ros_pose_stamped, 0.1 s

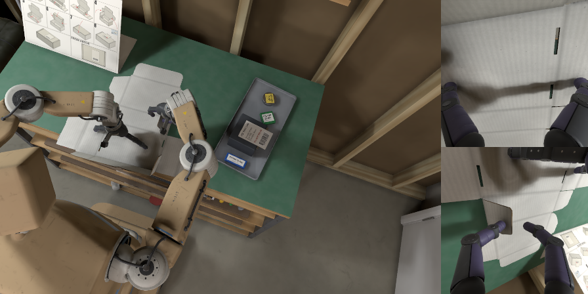R 532 -70 71, 9 44 -89, -6 90 44, 31, tips 0 -24 146, 0 23 147. L 422 49 -4, 0 -1 -100, 0 100 -1, 126, tips 0 102 126, 0 -103 128. Base. Camera 39 -371 1230, 37 3 -93, 32 -94 9
right_pose: {position: {x: 0.5324, y: -0.0700, z: 0.0708}, orientation: {x: -0.018, y: 0.972, z: 0.228, w: 0.051}}
right_gripper: {position: 0.0312}
right_thumb: {thumb_x: 0.0000, thumb_y: -0.0244, thumb_z: 0.1461}
right_index: {index_x: 0.0000, index_y: 0.0235, index_z: 0.1469}
left_pose: {position: {x: 0.4220, y: 0.0485, z: -0.0044}, orientation: {x: 0.000, y: 1.000, z: -0.003, w: 0.002}}
left_gripper: {position: 0.1261}
left_thumb: {thumb_x: 0.0000, thumb_y: 0.1017, thumb_z: 0.1261}
left_index: {index_x: 0.0000, index_y: -0.1028, index_z: 0.1281}
base: {forward: 0.0000, left: 0.0000, turn_left: 0.000}

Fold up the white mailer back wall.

right_pose: {position: {x: 0.5369, y: -0.0862, z: 0.0661}, orientation: {x: -0.018, y: 0.990, z: 0.116, w: 0.074}}
right_gripper: {position: 0.0211}
right_thumb: {thumb_x: 0.0000, thumb_y: -0.0193, thumb_z: 0.1461}
right_index: {index_x: 0.0000, index_y: 0.0173, index_z: 0.1469}
left_pose: {position: {x: 0.4197, y: 0.0468, z: -0.0115}, orientation: {x: 0.006, y: 1.000, z: 0.001, w: -0.001}}
left_thumb: {thumb_x: 0.0000, thumb_y: 0.0982, thumb_z: 0.1289}
left_index: {index_x: 0.0000, index_y: -0.0998, index_z: 0.1309}
base: {forward: 0.0000, left: 0.0001, turn_left: 0.000}
